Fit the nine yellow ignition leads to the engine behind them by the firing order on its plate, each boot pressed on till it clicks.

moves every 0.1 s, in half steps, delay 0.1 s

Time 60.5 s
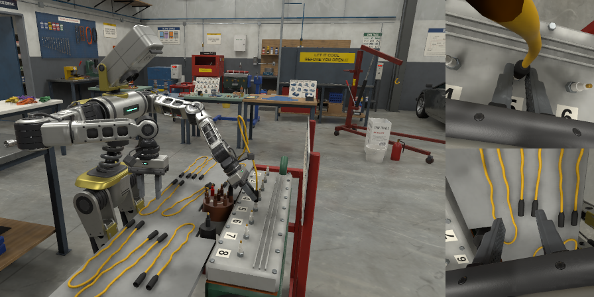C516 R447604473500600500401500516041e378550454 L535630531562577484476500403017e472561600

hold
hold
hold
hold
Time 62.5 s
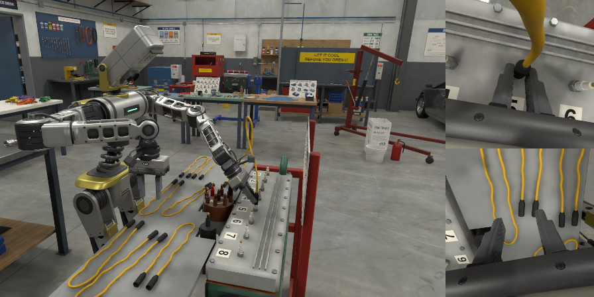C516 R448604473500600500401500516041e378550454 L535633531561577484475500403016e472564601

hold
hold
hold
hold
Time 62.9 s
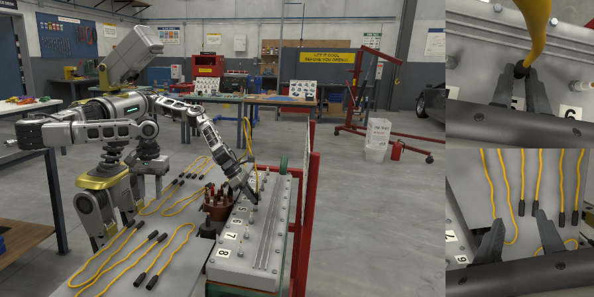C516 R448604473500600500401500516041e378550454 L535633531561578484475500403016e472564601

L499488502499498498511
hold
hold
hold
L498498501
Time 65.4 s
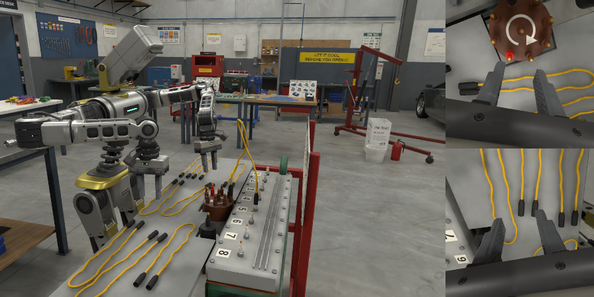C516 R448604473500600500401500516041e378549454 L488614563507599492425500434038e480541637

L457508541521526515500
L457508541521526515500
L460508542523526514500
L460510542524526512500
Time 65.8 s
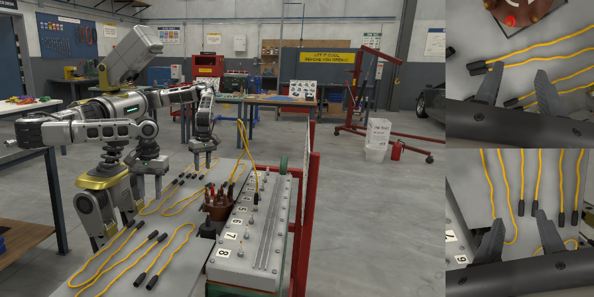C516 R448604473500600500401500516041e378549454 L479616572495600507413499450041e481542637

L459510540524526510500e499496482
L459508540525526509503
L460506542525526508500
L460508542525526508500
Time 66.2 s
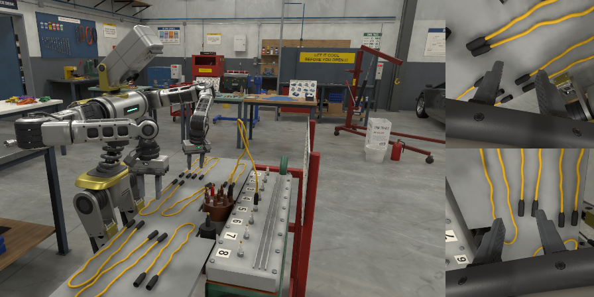C516 R448604473500600500401500516041e378549454 L470618581491596526405500468044e480541634

L460510542525526508500
L459510540526526505507
L459510540526526503500
L459510540525526501506
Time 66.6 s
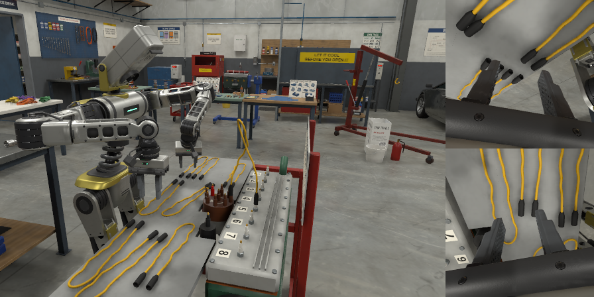C516 R448604473500600500401500516041e378549454 L461620590495589546401500488051e480542628

L459510540525526501500e495502460
L461510540527526501506
L461508540527526499500
L460510542524526497506
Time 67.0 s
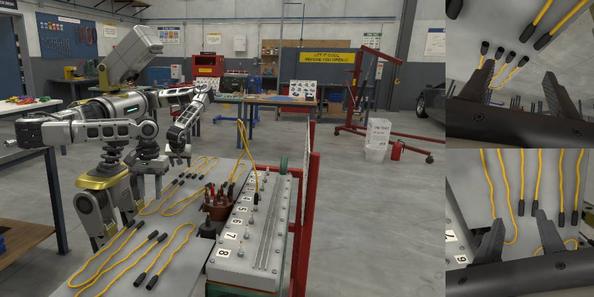C516 R448604473500600500401500516041e378549454 L453622599505578562400500508063e479544619

L461518540524526495500
L465526537524524495500
L475536523516516498500
L487544512508508498500
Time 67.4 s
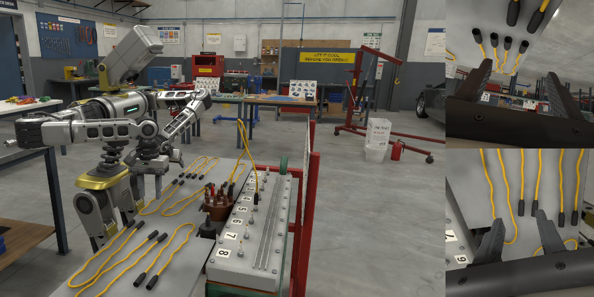C516 R448604473500600500401500516041e378549454 L445627607520566572403500526069e476551608

L495530505
hold
hold
L502526508500500500479
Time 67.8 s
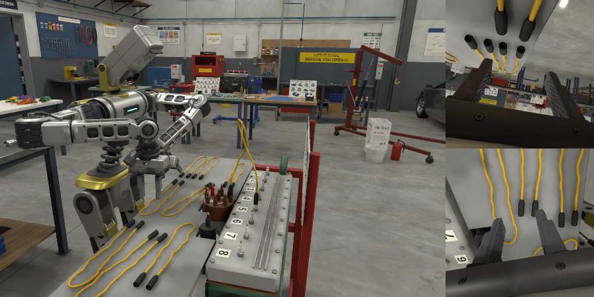C516 R448604473500600500401500516041e378549454 L444632608522565573404500528069e476554606

L504550515498500501463
L504558515
L504556513
L502548508
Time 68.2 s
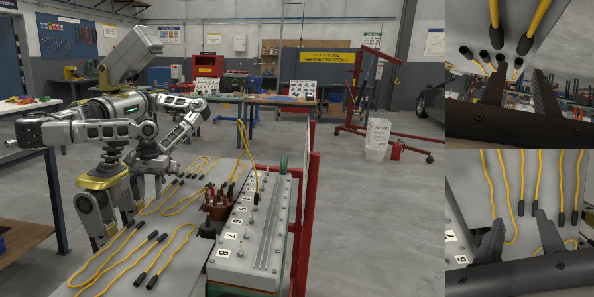C516 R448604473500600500401500516041e378549454 L445641611521565573404500528032e476561607

L501536502500502500500e493520490
L500520500
hold
hold
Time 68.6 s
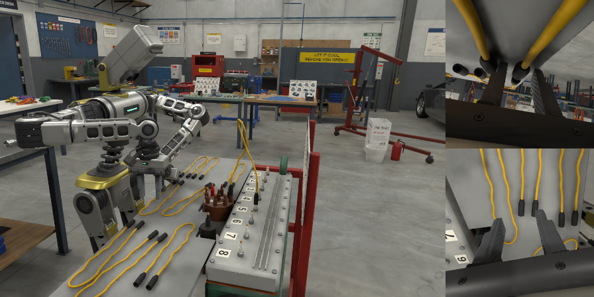C516 R448604473500600500401500516041e378549454 L445648612522565573404500529032e475564606

L500500500498500501468
hold
hold
hold
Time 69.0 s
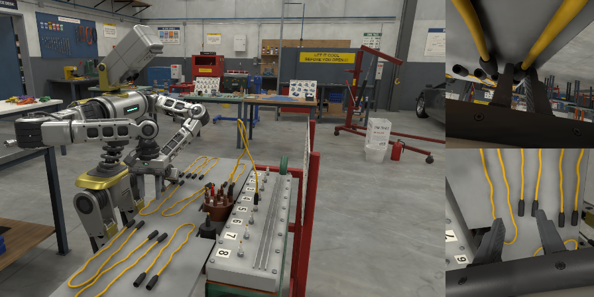C516 R448604473500600500401500516041e378549454 L445648612522565572404500529016e475564606

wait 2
L500472500
L503442497498500501500
L520426490490502503500
L537422483483502507500
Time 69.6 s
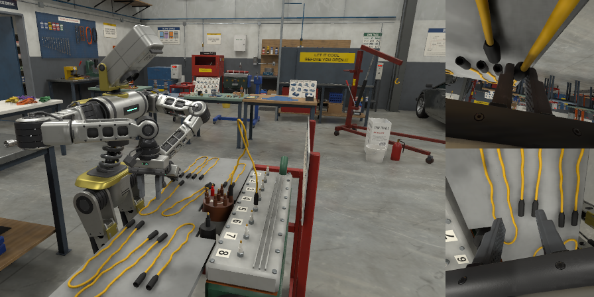C516 R448604473500600500401500516041e378549454 L446638611522568570404500530016e477555609

L553428475474504509500
L566438469468506511500
L572444467466506512500
L571446466464506512500
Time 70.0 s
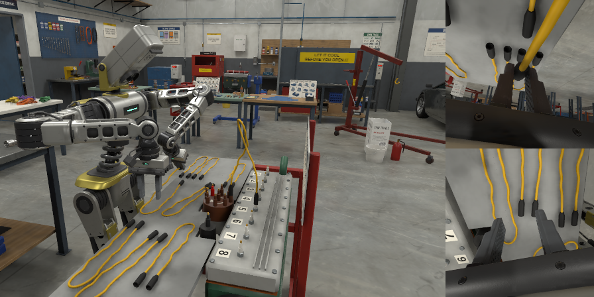C516 R448604473500600500401500516041e378549454 L458625605518582555405499532016e480539629

L573446465464506512500
L575448464464506512500e485468589
L580452465466506512500
L583454464466508514500
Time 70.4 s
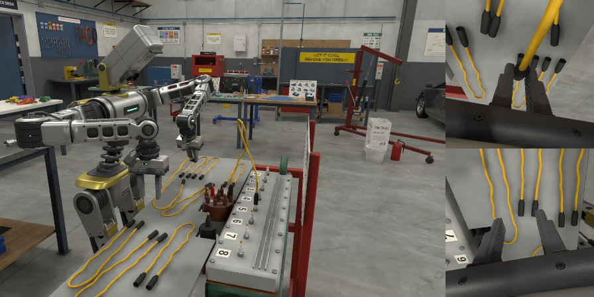C516 R448604473500600500401500516041e378549454 L474614598512595530407500536016e477532648

L590462465466508514500
L596472463466508514500
L597486462468508513500
L596498463468508513500e508530498
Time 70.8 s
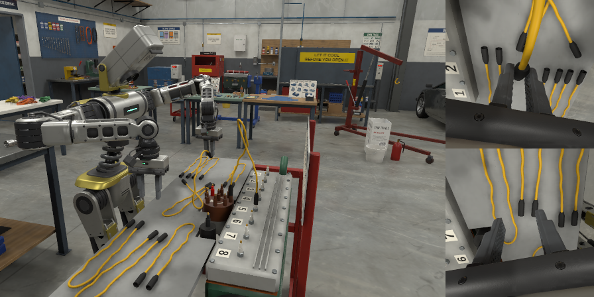C516 R448604473500600500401500516041e378549454 L493606590502600506409500542016e477537655

L580508465469508515500
L561510466467506515500
L543512469465504516500
L531512471465504516500
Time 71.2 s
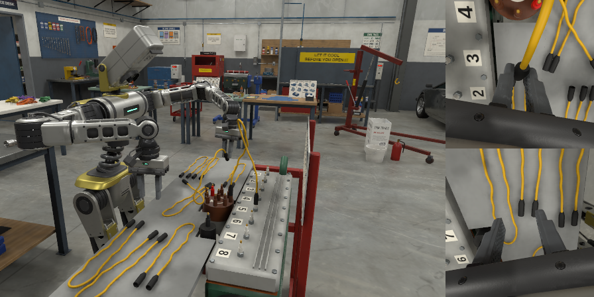C516 R448604473500600500401500516041e378550454 L509607582490598482411500546016e479545654

L522514473466502518500
L517514472466502518500
L515514473466502518500
L513516472467502517500e501542487
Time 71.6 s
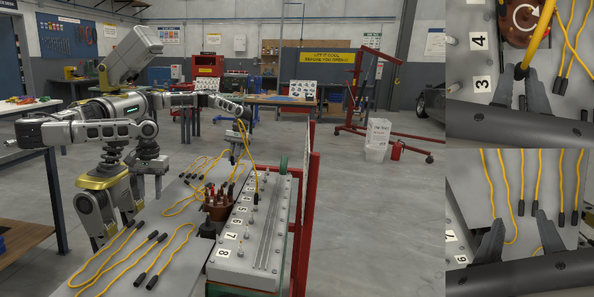C516 R448604473500600500401500516041e378550454 L514610576477588458412500548016e480556653

L507532467471500516500e504544476
L500546463477500513500e499548475
L486552458486500508500e501544473
L477546455e498528478
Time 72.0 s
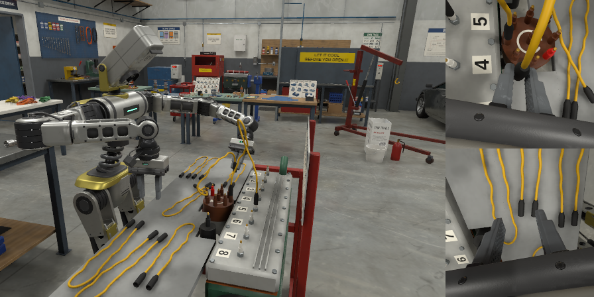C516 R448604473500600500401500516041e378549454 L515618569468575443413500548016e480565648

L474532453e500516477
L478516458
L487506475
hold
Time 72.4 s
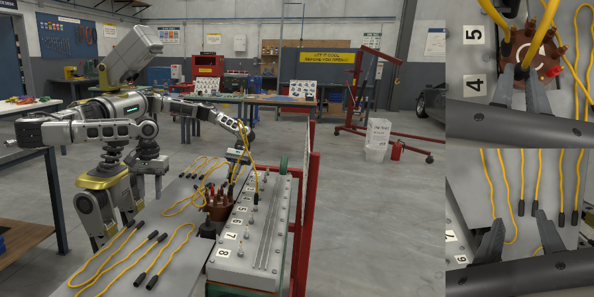C516 R448604473500600500401500516041e378549454 L510624560468575442413500549016e480568643

hold
hold
hold
hold
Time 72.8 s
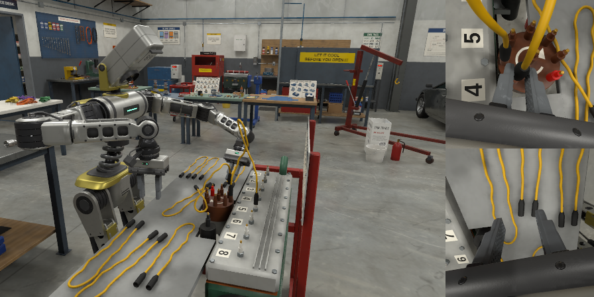C516 R448604473500600500401500516041e378549454 L510624560468575442413500548016e480568643

hold
hold
hold
hold
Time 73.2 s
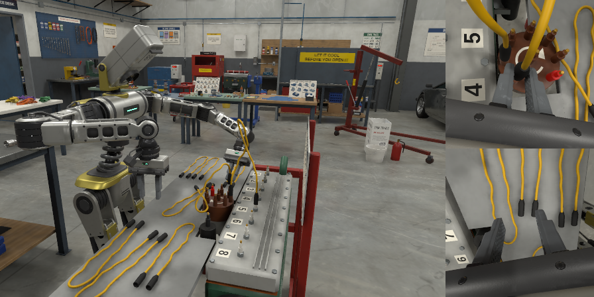C516 R448604473500600500401500516041e378549454 L510624560468575442413500548016e480568643

L500508500498500501500
L498516501
L498520499
L500518500
L500518500
